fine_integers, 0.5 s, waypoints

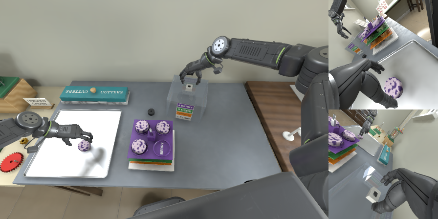R 589 -259 189, 0 0 -100, 46 89 0, 53, tips 13 7 105, 20 72 106, 6 72 105, -8 34 55, -18 33 50. L 472 279 56, 0 -1 -100, -1 100 -1, 74, tips 12 4 104, 20 -82 105, 5 -82 105, -8 -34 55, -18 -33 50. Base. Camera 126 -17 655, 58 -14 -80, -24 -97 0
58914,-25859,18894,-7442,-30519,11,5274,1297,652,10456,2033,7157,10562,556,7215,10525,-827,3413,5538,-1807,3287,5013,47163,27938,5642,204,-31404,132,7384,1235,413,10431,1993,-8236,10520,507,-8226,10502,-829,-3351,5522,-1757,-3262,4963,0,0,0

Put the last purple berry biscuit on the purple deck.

58885,-25898,18908,-7437,-30515,3,5321,1319,630,10435,2031,7177,10562,550,7176,10530,-828,3423,5532,-1791,3288,5025,47307,28080,5080,35,-31422,51,7370,1241,406,10434,1987,-8218,10518,501,-8224,10487,-834,-3378,5501,-1814,-3263,4900,1,-2,-2
